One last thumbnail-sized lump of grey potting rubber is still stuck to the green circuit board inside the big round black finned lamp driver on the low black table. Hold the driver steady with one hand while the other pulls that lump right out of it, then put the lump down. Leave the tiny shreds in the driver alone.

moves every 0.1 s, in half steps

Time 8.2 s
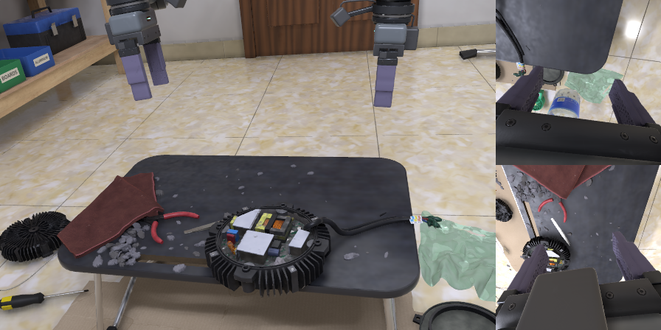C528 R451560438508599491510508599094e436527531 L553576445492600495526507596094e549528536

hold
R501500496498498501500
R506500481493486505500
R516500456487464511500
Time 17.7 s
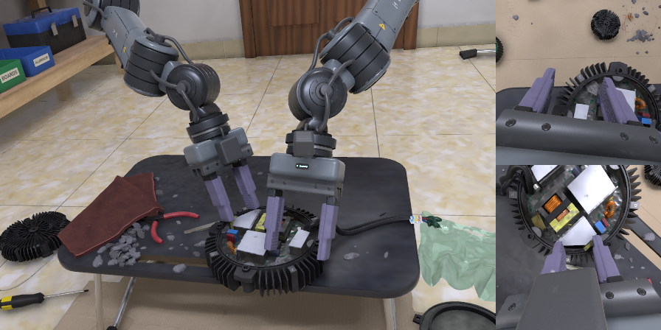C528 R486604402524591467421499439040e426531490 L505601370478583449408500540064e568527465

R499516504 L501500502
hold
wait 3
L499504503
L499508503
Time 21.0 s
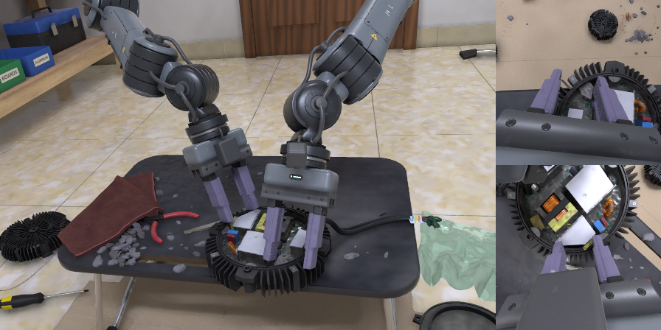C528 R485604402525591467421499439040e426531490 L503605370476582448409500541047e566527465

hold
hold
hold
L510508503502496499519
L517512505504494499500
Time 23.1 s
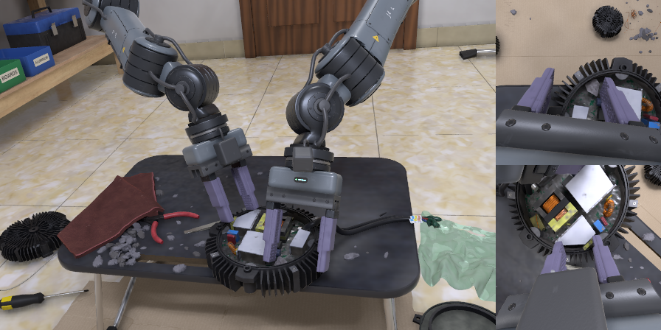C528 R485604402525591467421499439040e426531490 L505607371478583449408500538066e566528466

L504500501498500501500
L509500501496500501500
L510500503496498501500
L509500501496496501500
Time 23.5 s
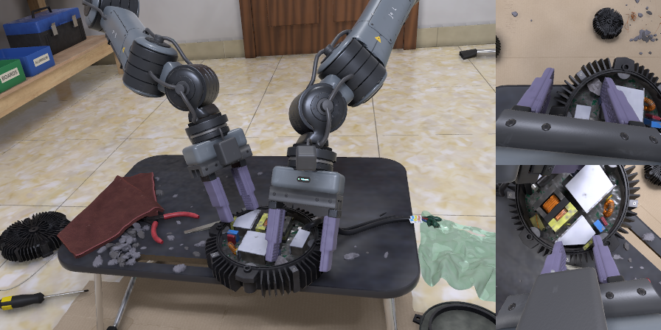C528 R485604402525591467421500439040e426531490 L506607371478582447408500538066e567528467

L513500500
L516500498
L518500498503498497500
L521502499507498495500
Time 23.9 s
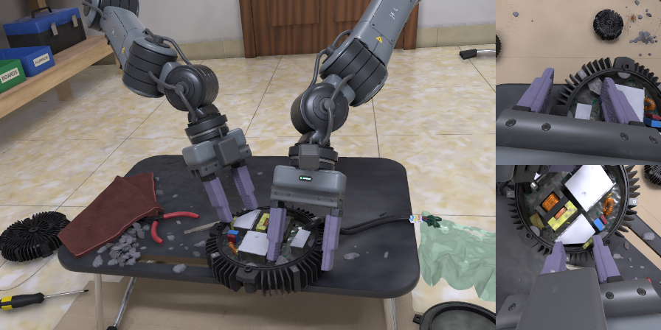C528 R485604402525591467421500439040e426531490 L506607371478582447407499537067e568528467

R503514503 L521502499509498495500
L519504500511498494500
L516504503511498494500
L515504505511496494500
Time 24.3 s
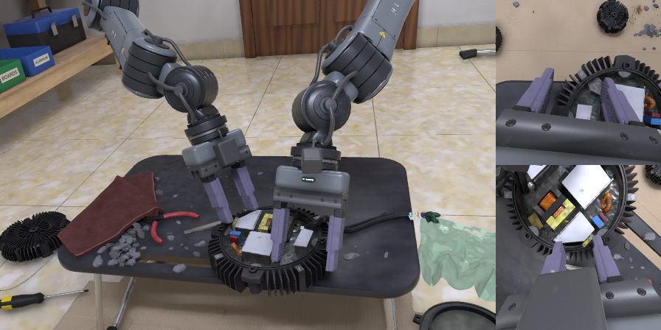C528 R485605402525591468421500439040e426531490 L508607371480586453407499537067e566527465

R502514506 L515502505507494495500
L513504506505494496500
hold
hold
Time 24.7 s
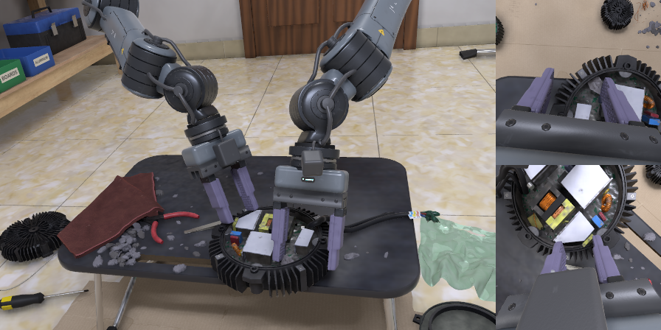C528 R485605402526591468421501439040e426531490 L508607372483588456406499534067e565526464

hold
hold
hold
hold
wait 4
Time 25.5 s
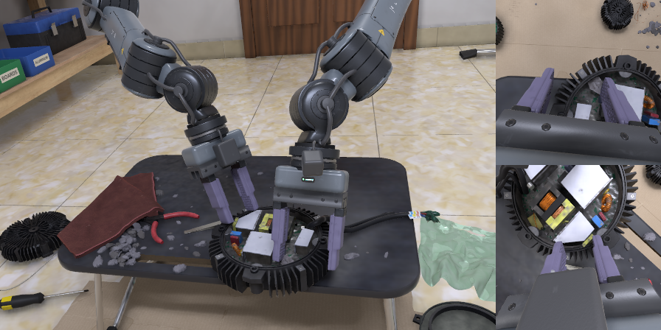C528 R485605402526591468421501439040e426531490 L508607372483588456406499534067e565526464

hold
hold
hold
hold
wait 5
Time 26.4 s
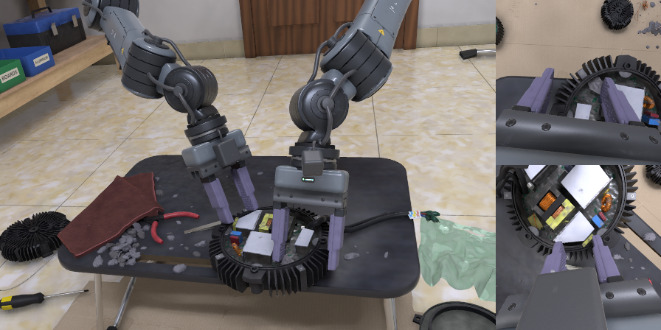C528 R485605402526591468421501439040e426531490 L508607372483588456406499534067e565526464

hold
hold
hold
hold
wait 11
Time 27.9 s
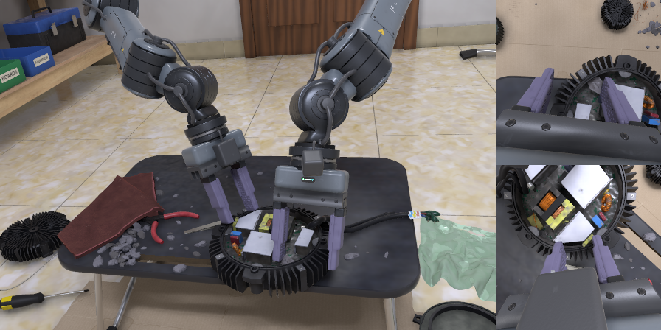C528 R485605402526591468421501439040e426531490 L508607372483588456406499534067e565526464

hold
hold
hold
hold
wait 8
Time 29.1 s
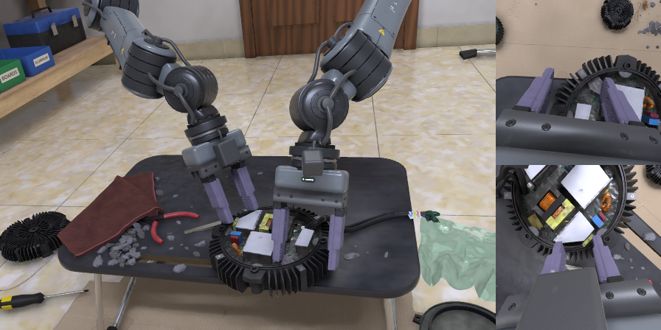C528 R485605402526591468421501439040e426531490 L508607372483588456406499534067e565526464

hold
hold
hold
hold
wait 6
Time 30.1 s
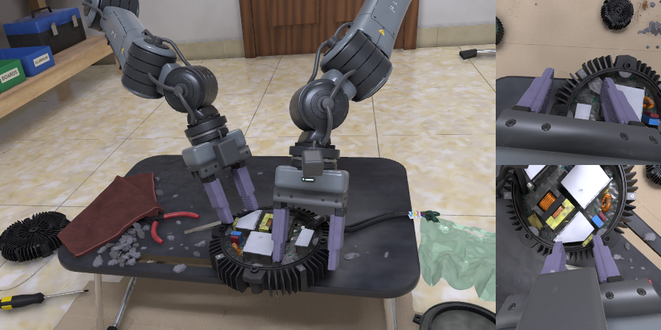C528 R485605402526591468421501439040e426531490 L508607372483588456406499534067e565526464

hold
hold
hold
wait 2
L505502502496502499500
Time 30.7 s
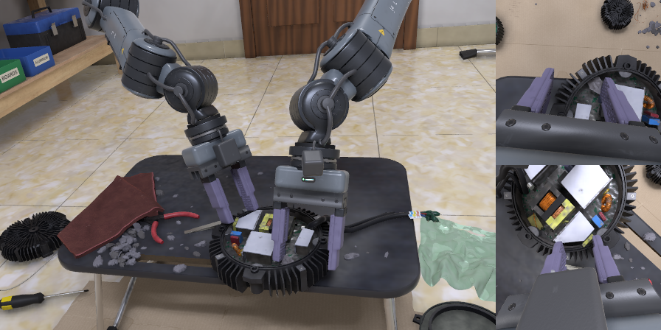C528 R485605402526591468421501439040e426531490 L508607372483588456406499534067e565526464

L498500501490504501500
L496500501490506501500
L496502501492508501500
L500502500492506503500
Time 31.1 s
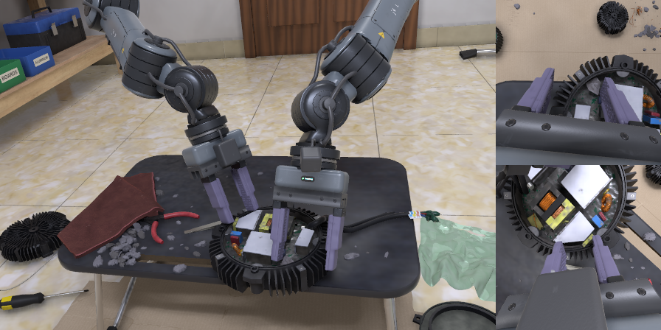C528 R485605402525591468421500439040e426531490 L508607371480584450407500538066e567527465

L502502499494504502497
hold
L504502501
L506502500
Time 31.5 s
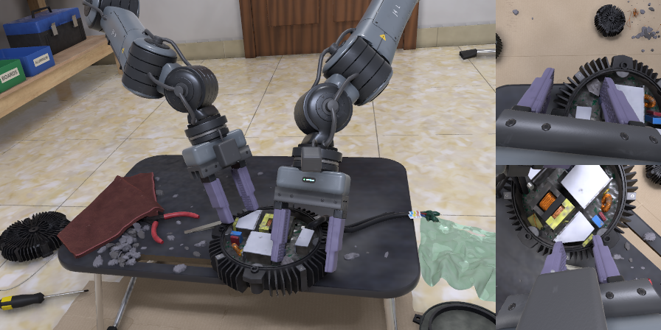C528 R485605402525591468421500439040e426531490 L508607371478583449408500539065e568527466

hold
L506500500500500500497
hold
hold
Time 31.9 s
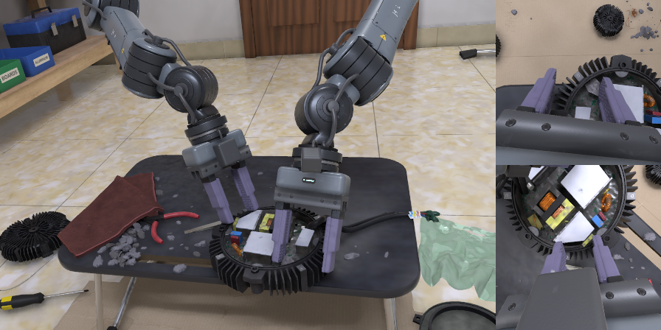C528 R485605402526591468421501439040e426531490 L507607371477583449408499540061e568527466

hold
hold
hold
hold
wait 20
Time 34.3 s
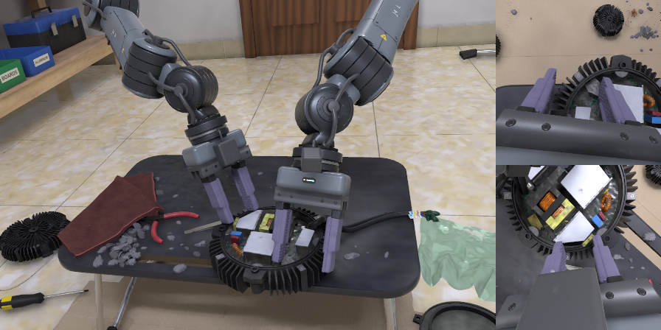C528 R485605402526591468421501439040e426531490 L507607371477583449408499540061e568527466

hold
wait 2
L508498499
L508496499
L508494499
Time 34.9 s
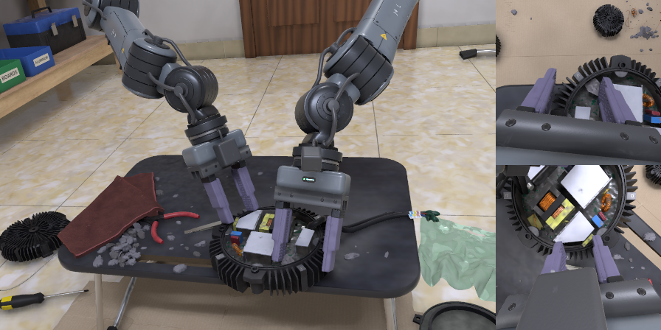C528 R485605402526591468421501439040e426531490 L507607371477583449408499540061e568527466

L508492497
L508492497
L510492499
L508494499499500498500
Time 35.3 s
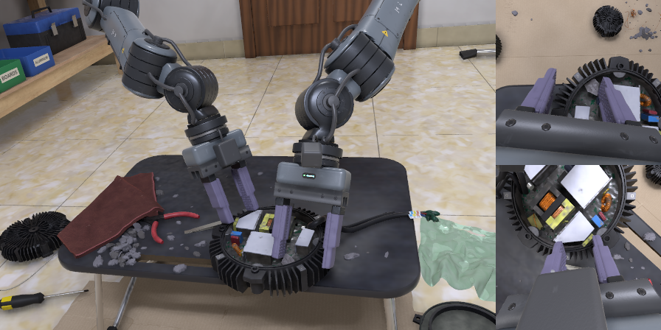C528 R485605402526591468421501439040e426531490 L507605371477583449408499540061e569527466

L508494497499502498500
L508494497499504498497
L508496497
L508498497500502500500
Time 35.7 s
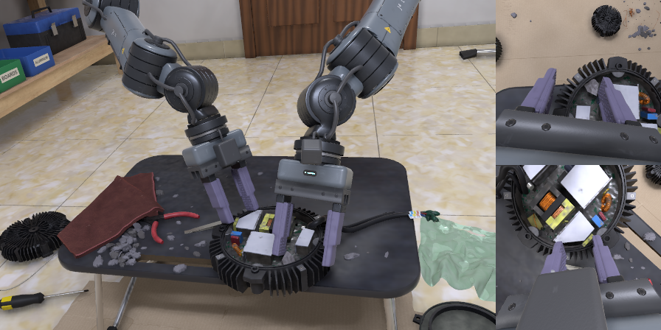C528 R485605402525591468421500439040e426531490 L507604371476583450410499543061e569526465

hold
hold
hold
hold
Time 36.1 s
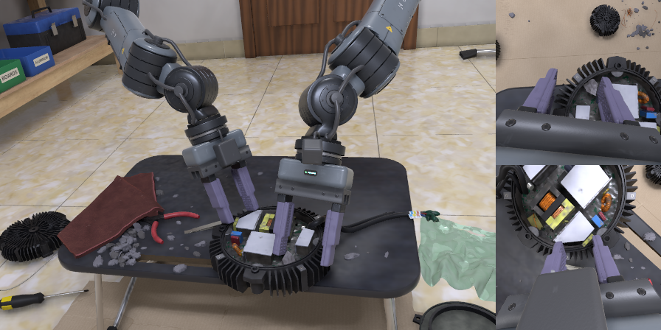C528 R485605402526591468421501439040e426531490 L507604371475583451410499543058e569526465

hold
hold
hold
hold
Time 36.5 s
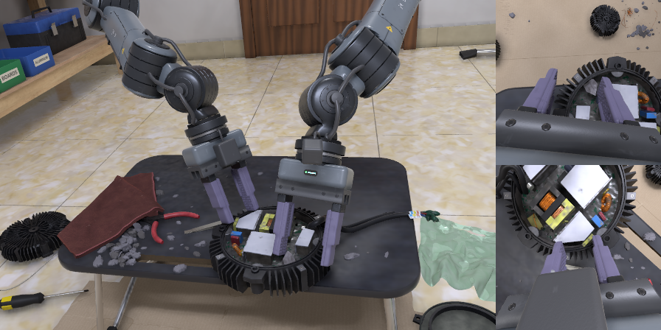C528 R485605402526591468421501439040e426531490 L507604371475583451410499543058e569526465

hold
hold
hold
hold
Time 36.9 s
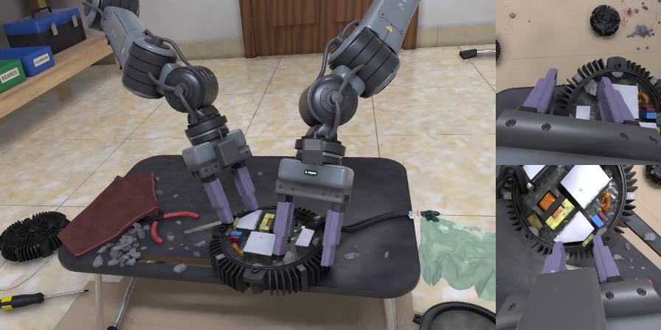C528 R485605402526591468421501439040e426531490 L507604371475583451410499543058e569526465

hold
hold
hold
hold
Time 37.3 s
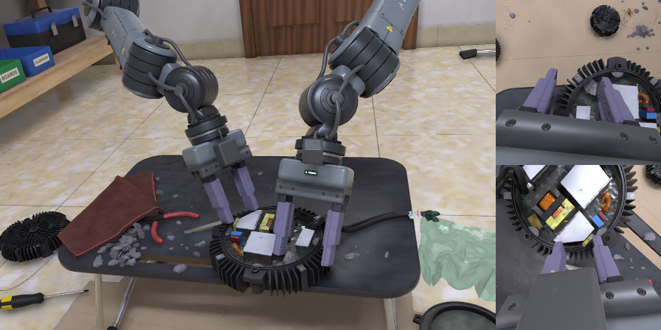C528 R485605402526591468421501439040e426531490 L508604371475583450410499543058e569526465

hold
hold
hold
hold
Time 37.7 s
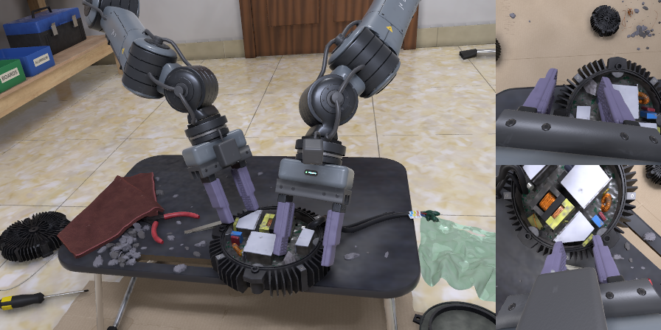C528 R485605402525591468421501439040e426531490 L508604371475583450410499543058e569526465

hold
hold
L506502500499498498497
L506502500499498498496
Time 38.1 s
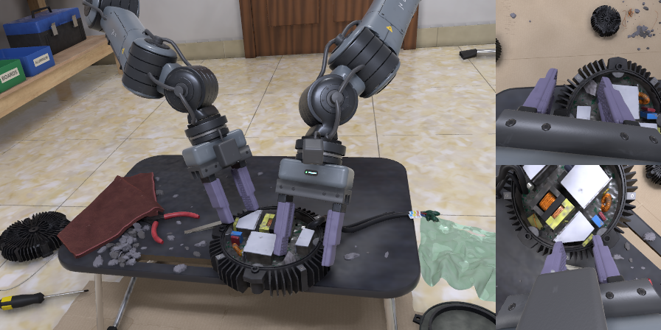C528 R485605402525591468421501439040e426531490 L508604371475583450410499543058e569526465

hold
hold
L508502499
L508502499499500498500
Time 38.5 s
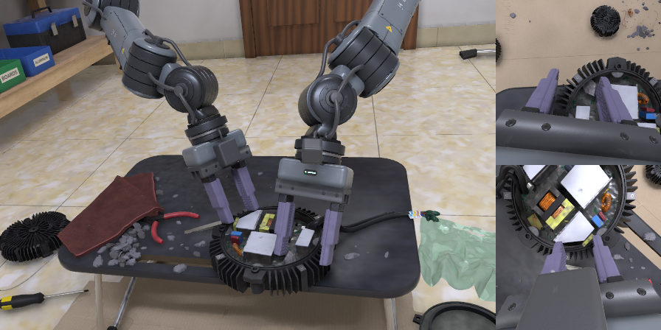C528 R485605402526591468421501439040e426531490 L507604371475583450410499543054e569526465

L508500497501504497500
L508500497501508497500
L507500495501512497500
L508500497502514495497
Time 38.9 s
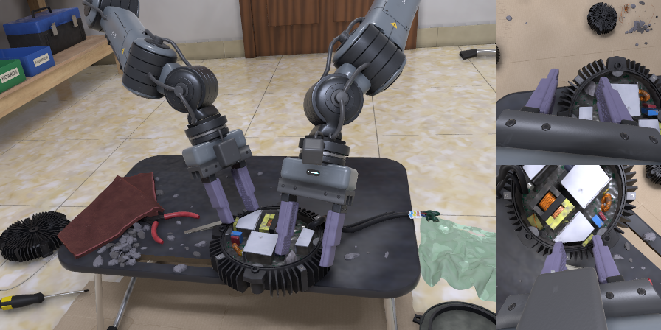C528 R485605402525591468421501439040e426531490 L508603370472584453413499550054e569524463

L506500498502516495500
L504502499501514497500
L504504501502508499496
hold
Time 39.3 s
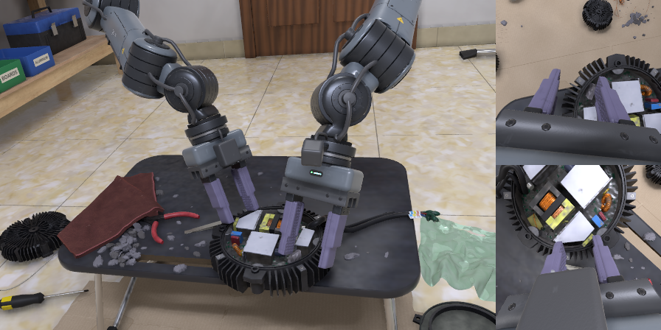C528 R485605402525591468421501439040e426531490 L508603369470585457417499556050e568522461

L503504503499500498497
L501504504
hold
hold
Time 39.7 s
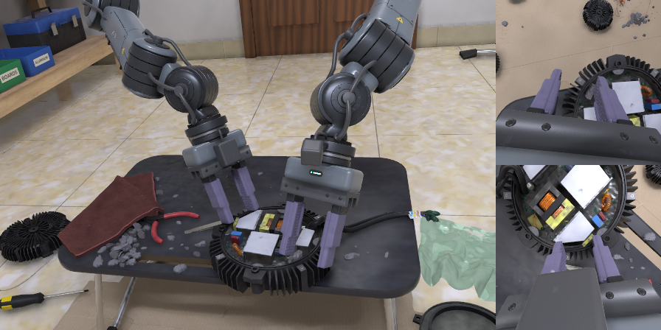C528 R485605402525591468421501439040e426531490 L508603369470585456417500556047e568522461

L504504505
L507504508
L510504509
L509504507
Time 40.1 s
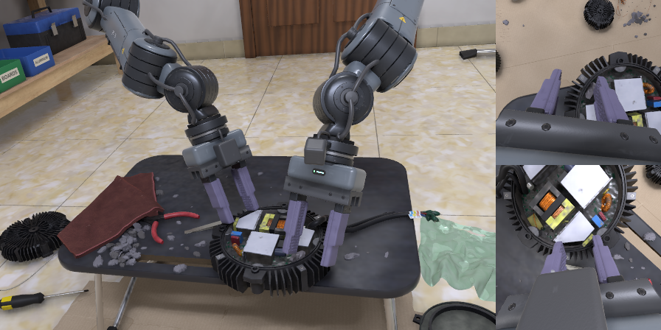C528 R485605402525591468421501439040e426531490 L510603370470585456417500556047e569522462

L506504506
L505504507
L505506507
L506504506
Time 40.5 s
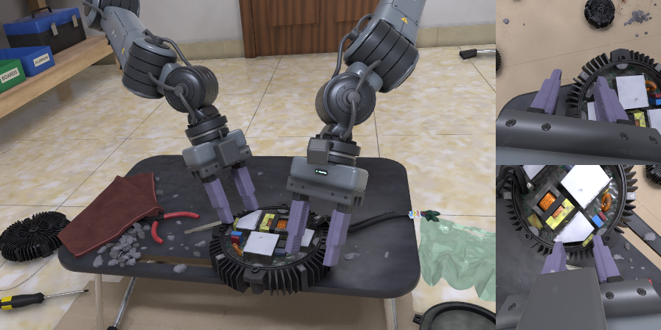C528 R485605402525591468421501439040e426531490 L510603370470585456417500556047e570523462

L506500506
L504496505502500499500
L499492503506508498500
L494490500509516495497
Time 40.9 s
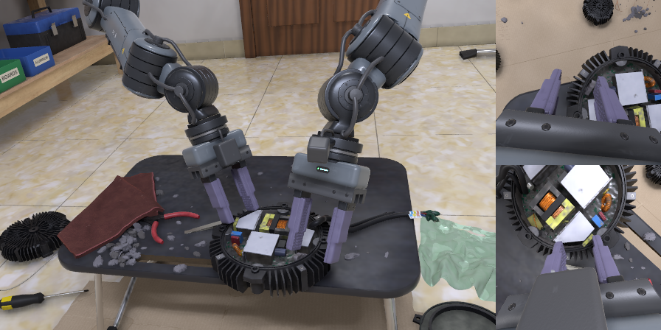C528 R485605402525591468421500439040e426531490 L510602371470586460420500560047e571522461

L487492505511524490500
L479496514513528489500
L477500519513530489500
L481504519509526490497
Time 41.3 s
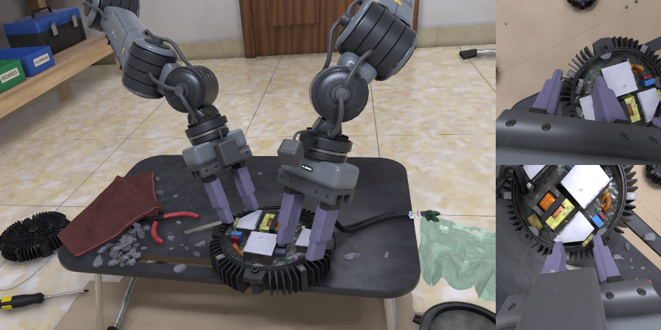C528 R485605402525591468421500439040e426531490 L506601373470592474434500575041e562515454

L490504512506516494500
L500504506503506497497
hold
L503502503500498500497
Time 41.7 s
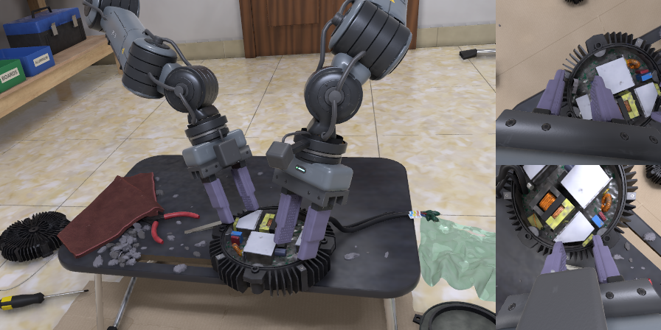C528 R485605402525591468421501439040e426531490 L505602374471593477438500578035e558513453

hold
L501500504500500500497
hold
L503502503500500500497
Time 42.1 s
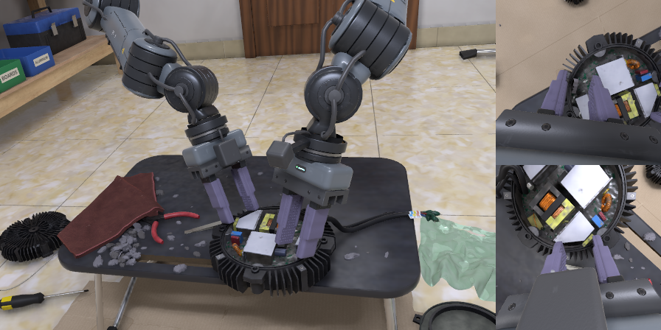C528 R485605402525591468421501439040e426531490 L505602374471593477437500578029e559513453

L503506501
L501508497
R500516506 L501508497
L503508501
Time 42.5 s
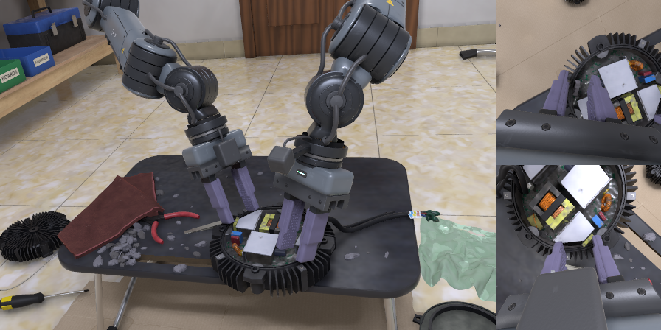C528 R485605402526591468421501439040e426531490 L505603373471593477437500578029e557513452

R500514506 L501506504
hold
hold
L503502501500500500497
hold
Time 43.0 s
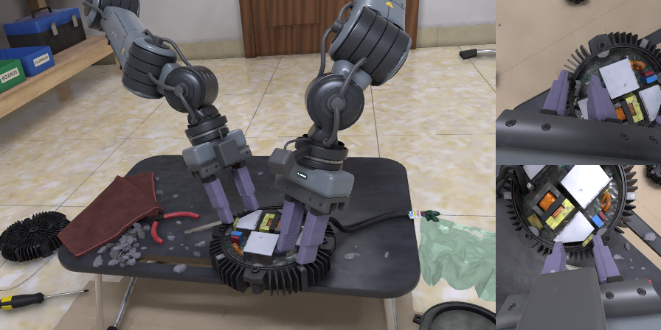C528 R485605402526591468421501439040e426531490 L505604373471593477437500578029e556513452

L501500504
hold
L501500504500500500497
hold
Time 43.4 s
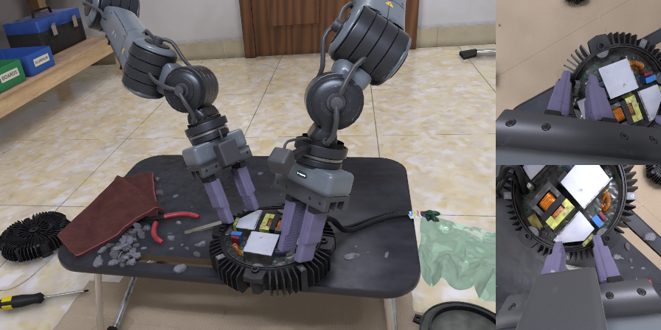C528 R485605402525591468421501439040e426531490 L505604373471593476437500578023e557513453

L503502501500500500497
hold
L501500504500500500497
hold
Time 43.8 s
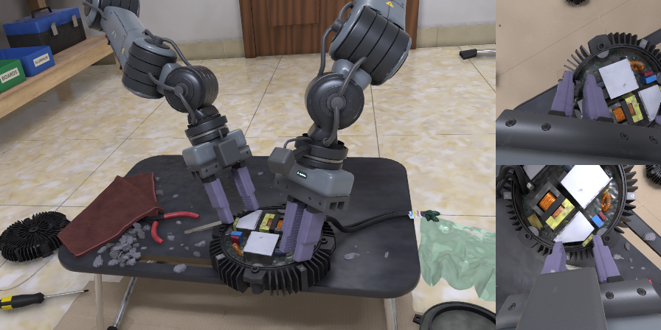C528 R485605402525591468421501439040e426531490 L505604373471593476437500578017e557513453

L501502504502500499497
hold
L501500502500500500497
hold
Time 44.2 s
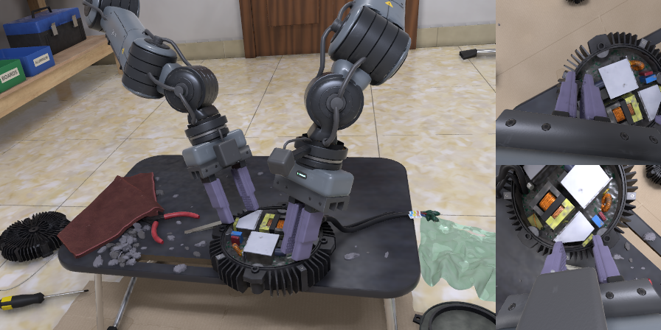C528 R485605402526591468421501439040e426531490 L505604373471593477437500578011e556513452

L503502501500500500497
L501502502
L501500504500500500497
L501500504
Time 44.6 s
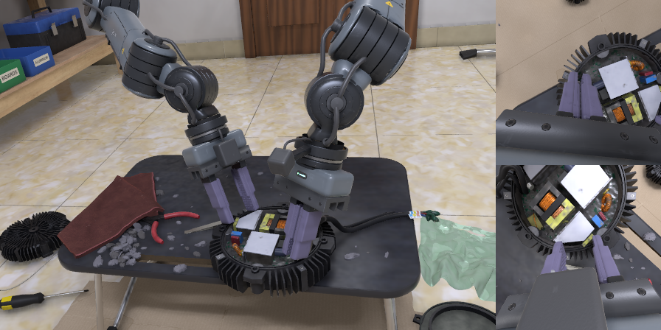C528 R485605402526591468421501439040e426531490 L505604373471593477437500578006e556513452

hold
hold
hold
L503486503500500500508
L505470502
